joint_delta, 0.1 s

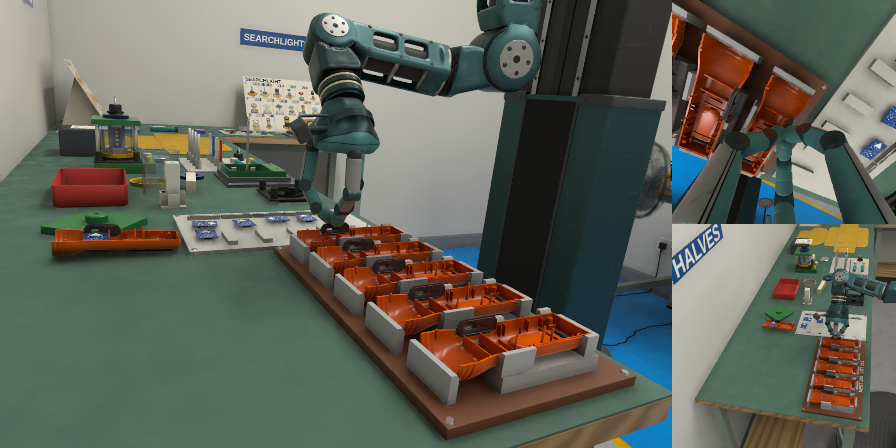R joints 10 -11 108 40 -105 83, 304 28 55, 1 0 -100, 8 -100 0, 0, tips 0 -7 151, 7 4 149, -7 4 149. Torso joints 800. Base. Camera 537 634 225, -35 -90 -27, -94 34 8

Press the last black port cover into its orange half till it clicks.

R498503466496518488500t500504498i500500502m501499500 T498 B500500500
